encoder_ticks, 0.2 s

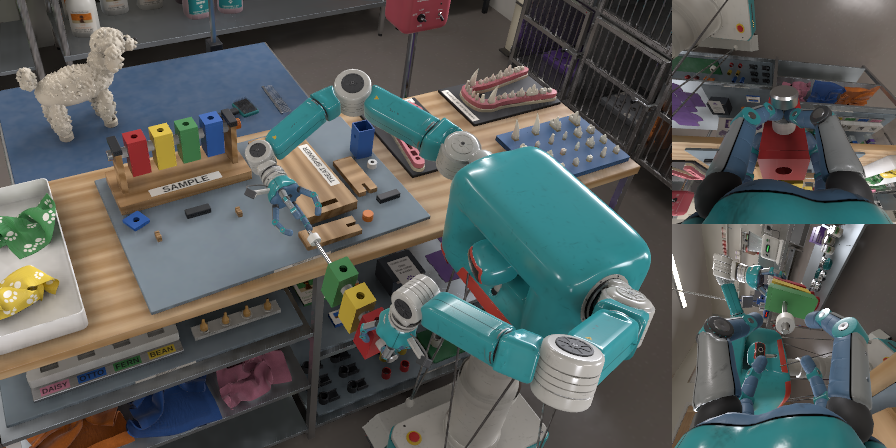R joints 83 83 -97 85 8 77 -79, 456 -292 180, -9 98 -18, -48 -20 -85, 63, tips 0 -38 123, 38 0 123, 0 39 123, -39 0 123. L joints 111 49 -93 106 -66 59 124, 426 57 123, 3 -27 -96, 64 74 -19, 36, tips 0 10 121, 10 0 123, 0 -40 122, -40 0 122. Torso joints 389. Base. Camera 949 737 1256, -36 -63 -69, -89 44 6
2993,2996,947,3020,2141,2923,1146,63,0,-38,123,38,0,123,0,39,123,-39,0,123,3308,2604,985,3259,1298,2724,3458,36,0,10,121,10,0,123,0,-40,122,-40,0,122,389,0,0,2048

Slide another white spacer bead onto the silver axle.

2992,2988,947,3009,2142,2927,1147,64,0,-38,123,38,0,124,0,39,123,-39,0,123,3301,2608,988,3254,1301,2718,3448,21,2,-12,106,-28,8,86,9,1,101,2,5,99,389,9,0,2048
